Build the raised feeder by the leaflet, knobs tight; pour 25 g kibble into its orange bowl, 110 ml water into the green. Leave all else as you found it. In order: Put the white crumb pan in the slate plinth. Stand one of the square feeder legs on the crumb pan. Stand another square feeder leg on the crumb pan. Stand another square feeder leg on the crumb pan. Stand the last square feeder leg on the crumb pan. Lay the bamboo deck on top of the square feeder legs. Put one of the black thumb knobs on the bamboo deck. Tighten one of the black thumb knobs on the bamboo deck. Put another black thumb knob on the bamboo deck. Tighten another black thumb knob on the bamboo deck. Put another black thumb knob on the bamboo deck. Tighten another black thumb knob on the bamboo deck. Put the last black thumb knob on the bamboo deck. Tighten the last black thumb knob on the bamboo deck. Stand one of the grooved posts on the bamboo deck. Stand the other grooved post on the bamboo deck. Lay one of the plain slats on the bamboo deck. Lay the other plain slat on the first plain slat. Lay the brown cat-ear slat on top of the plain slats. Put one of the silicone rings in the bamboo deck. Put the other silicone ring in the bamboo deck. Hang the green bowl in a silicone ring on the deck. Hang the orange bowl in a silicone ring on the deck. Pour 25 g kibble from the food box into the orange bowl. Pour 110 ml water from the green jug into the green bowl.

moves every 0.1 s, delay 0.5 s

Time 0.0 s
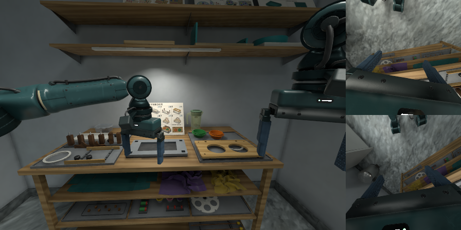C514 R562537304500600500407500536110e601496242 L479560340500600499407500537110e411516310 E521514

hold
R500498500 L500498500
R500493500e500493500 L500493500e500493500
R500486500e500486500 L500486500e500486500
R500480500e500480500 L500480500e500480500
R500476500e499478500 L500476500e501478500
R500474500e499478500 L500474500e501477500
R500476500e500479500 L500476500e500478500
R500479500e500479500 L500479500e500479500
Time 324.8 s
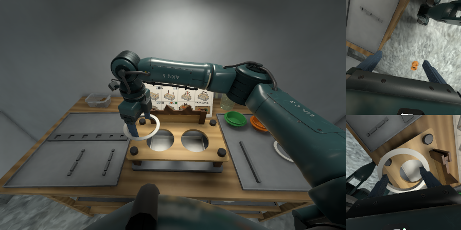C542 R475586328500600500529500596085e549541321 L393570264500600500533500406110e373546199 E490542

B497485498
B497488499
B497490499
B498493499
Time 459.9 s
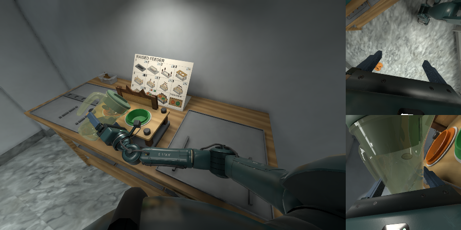C542 R429589346429480567526581552094e543599301 L389570254500600500542500409110e376545186 E485542

R501497501498500504500
R500497501499500503500
R500498500
R500498500499500501500
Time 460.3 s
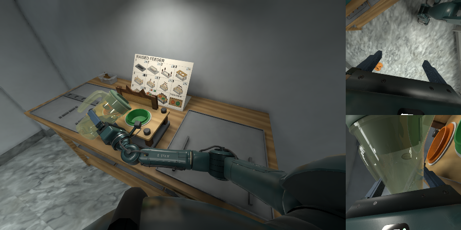C542 R429588346430478568518587547094e542600299 L389570254500600500542500409110e376545186 E485542

R501498500499500501500
R501498500499500502500
hold
hold
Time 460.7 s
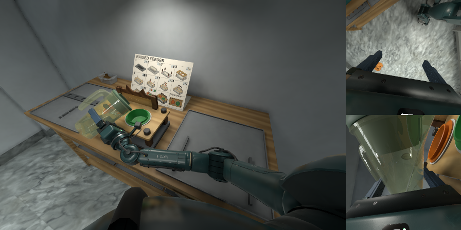C542 R429587347431477569514588544094e542600299 L389570254500600500542500409110e376545186 E485542

R500498500499500501500
R500498500499500502500
hold
R500499500499500501500
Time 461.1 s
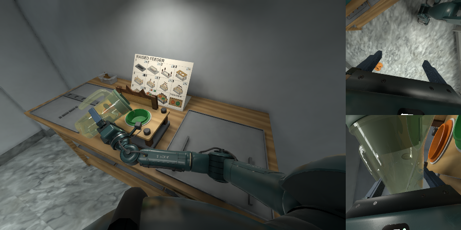C542 R429587347432476569513589543094e542600298 L389570254500600500542500409110e376545186 E485542

R500498500499500501500
R500498500499500502500
hold
R501499500
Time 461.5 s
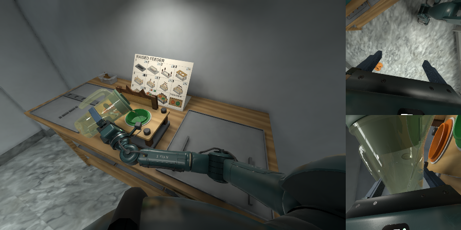C542 R429586347432476570511590542094e541600298 L389570254500600500542500409110e376545186 E485542

R501498500500500501500
R501498500499500502500
hold
R500499500499500501500
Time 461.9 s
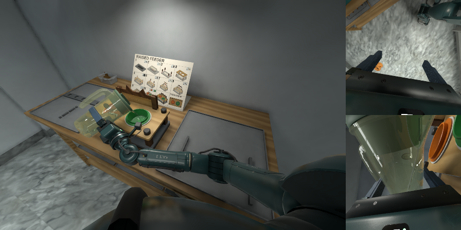C542 R429586347433476570510591541094e541601298 L389570254500600500542500409110e376545186 E485542

hold
R500499500500500501500
hold
hold
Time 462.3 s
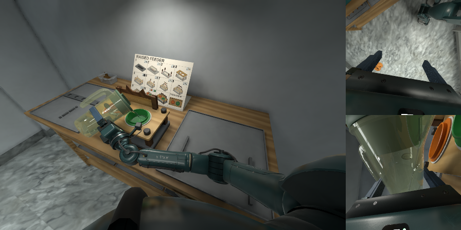C542 R430586347433476570508591540094e541601298 L389570254500600500542500409110e376545186 E485542

hold
hold
hold
hold
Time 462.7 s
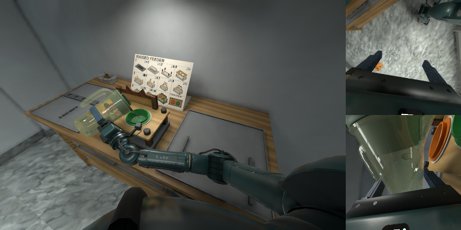C542 R430586347433475570507592539094e541601298 L389570254500600500542500409110e376545186 E485542

hold
hold
hold
hold
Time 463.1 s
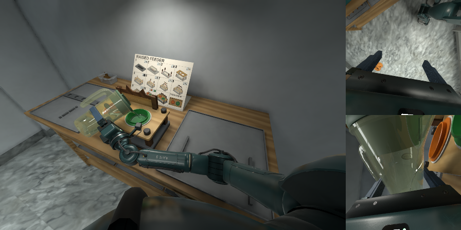C542 R430586347433475570508592539094e541601298 L389570254500600500542500409110e376545186 E485542

hold
hold
hold
hold
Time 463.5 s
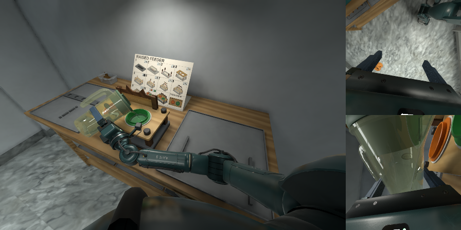C542 R430586347433475570507592539094e541601298 L389570254500600500542500409110e376545186 E485542

hold
hold
hold
hold
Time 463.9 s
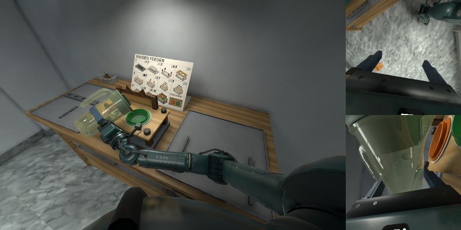C542 R430586347433475570508592539094e541601298 L389570254500600500542500409110e376545186 E485542

hold
R500499500500500501500
hold
hold
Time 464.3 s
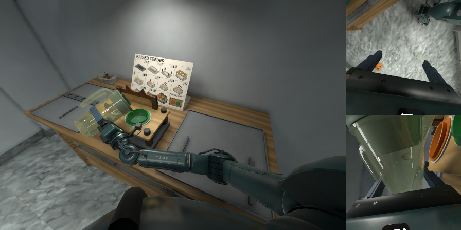C542 R430586347433475570508592539094e541601298 L389570254500600500542500409110e376545186 E485542

hold
hold
hold
hold
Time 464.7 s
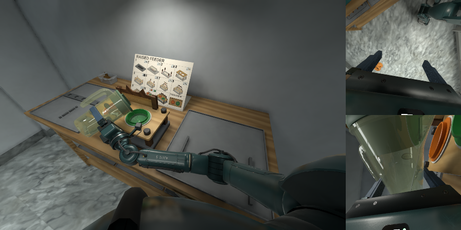C542 R430586347433475570507592539094e541601298 L389570254500600500542500409110e376545186 E485542

hold
hold
hold
hold
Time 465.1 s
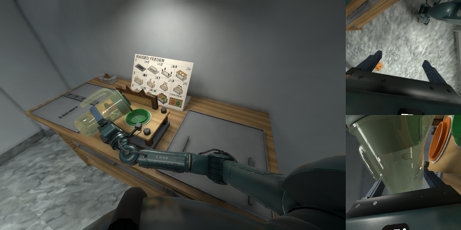C542 R430586347434475570507592539094e541601297 L389570254500600500542500409110e376545186 E485542

hold
hold
hold
hold
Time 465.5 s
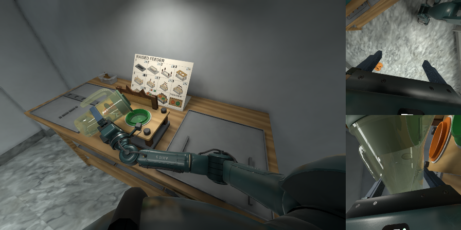C542 R430586347434475570507592539094e541601297 L389570254500600500542500409110e376545186 E485542

hold
hold
R500499500499500501500
hold
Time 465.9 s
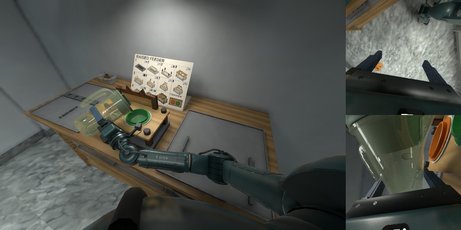C542 R430586347433475570507592539094e541601298 L389570254500600500542500409110e376545186 E485542

R500498499
hold
hold
hold
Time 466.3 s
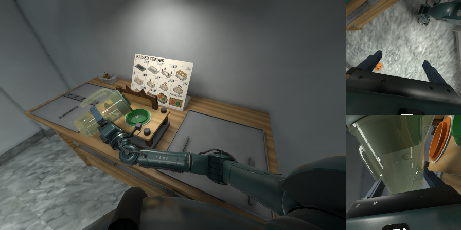C542 R430586347434475571507592539094e541601297 L389570254500600500542500409110e376545186 E485542

hold
hold
hold
hold
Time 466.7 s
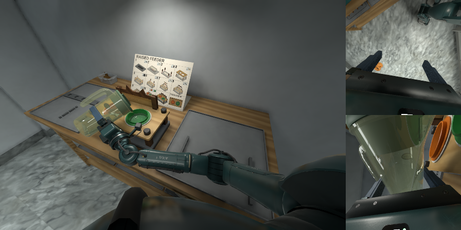C542 R430586347434475571506592538094e541601297 L389570254500600500542500409110e376545186 E485542

hold
hold
hold
hold
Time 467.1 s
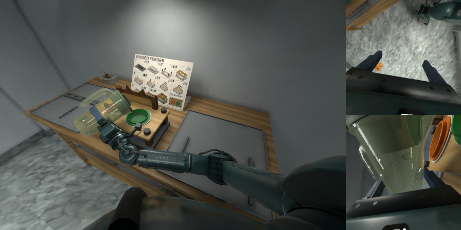C542 R430586347434475571506592538094e541601297 L389570254500600500542500409110e376545186 E485542

R501500501
hold
hold
R500499500501500500500
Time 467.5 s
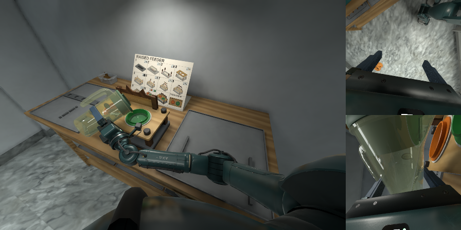C542 R430586347434475571506592538094e541601297 L389570254500600500542500409110e376545186 E485542

R499501499503500496500
R498503498505500493500
R498504498507500491500
R498505499507500491500
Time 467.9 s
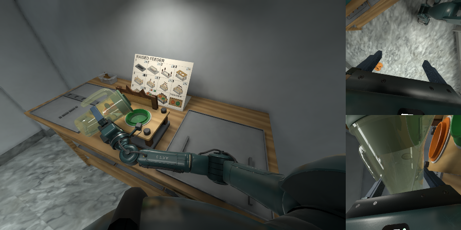C542 R430586347434475571506592538094e541601297 L389570254500600500542500409110e376545186 E485542

R498505499507500490500
R499504499506500491500
R500502499504500495500
hold
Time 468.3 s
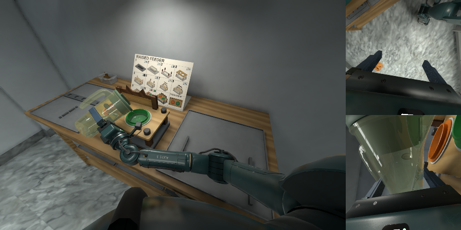C542 R429587347432477569514589544094e542600298 L389570254500600500542500409110e376545186 E485542

hold
hold
hold
hold
